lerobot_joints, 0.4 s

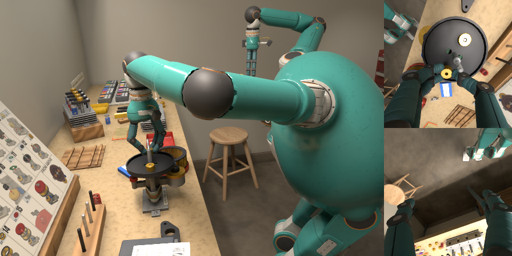R joints 103 135 -54 132 128 -101 -60, 248 -401 1081, 0 0 -100, 0 100 0, 126, tips 0 -75 146, 12 74 147, -12 74 147. L joints 118 86 -82 106 -72 91 95, 477 296 1005, 0 0 -100, 65 76 0, 13, tips 0 15 145, 12 -15 147, -12 -15 147. Torso joints 417. Base. Camera 125 1020 1374, 27 -89 -37, -96 -26 -6
{"right_j1.pos": 102.9, "right_j2.pos": 134.6, "right_j3.pos": -53.5, "right_j4.pos": 131.8, "right_j5.pos": 127.7, "right_j6.pos": -101.1, "right_j7.pos": -60.4, "right_grip.pos": 100, "right_thumb_x.pos": 0.0, "right_thumb_y.pos": -74.9, "right_thumb_z.pos": 145.6, "right_index_x.pos": 11.5, "right_index_y.pos": 73.6, "right_index_z.pos": 146.7, "right_middle_x.pos": -11.5, "right_middle_y.pos": 73.6, "right_middle_z.pos": 146.7, "left_j1.pos": 118.1, "left_j2.pos": 85.9, "left_j3.pos": -82.3, "left_j4.pos": 105.8, "left_j5.pos": -72.2, "left_j6.pos": 91.5, "left_j7.pos": 95.1, "left_grip.pos": 10, "left_thumb_x.pos": 0.0, "left_thumb_y.pos": 14.8, "left_thumb_z.pos": 145.2, "left_index_x.pos": 11.5, "left_index_y.pos": -15.3, "left_index_z.pos": 146.6, "left_middle_x.pos": -11.5, "left_middle_y.pos": -15.4, "left_middle_z.pos": 147.2, "t1.pos": 417.2, "forward.pos": 0.0, "left.pos": 0.0, "turn_left.pos": 0.0}

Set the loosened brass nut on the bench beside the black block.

{"right_j1.pos": 103.0, "right_j2.pos": 134.6, "right_j3.pos": -53.4, "right_j4.pos": 131.8, "right_j5.pos": 127.7, "right_j6.pos": -101.2, "right_j7.pos": -60.3, "right_grip.pos": 100, "right_thumb_x.pos": 0.0, "right_thumb_y.pos": -74.9, "right_thumb_z.pos": 145.6, "right_index_x.pos": 11.5, "right_index_y.pos": 73.6, "right_index_z.pos": 146.8, "right_middle_x.pos": -11.5, "right_middle_y.pos": 73.6, "right_middle_z.pos": 146.8, "left_j1.pos": 125.3, "left_j2.pos": 86.1, "left_j3.pos": -81.1, "left_j4.pos": 101.9, "left_j5.pos": -67.9, "left_j6.pos": 99.3, "left_j7.pos": 93.9, "left_grip.pos": 0, "left_thumb_x.pos": 0.0, "left_thumb_y.pos": 3.9, "left_thumb_z.pos": 140.3, "left_index_x.pos": 11.5, "left_index_y.pos": -7.1, "left_index_z.pos": 143.4, "left_middle_x.pos": -11.5, "left_middle_y.pos": -5.1, "left_middle_z.pos": 143.9, "t1.pos": 417.0, "forward.pos": 0.0, "left.pos": 0.1, "turn_left.pos": 0.0}
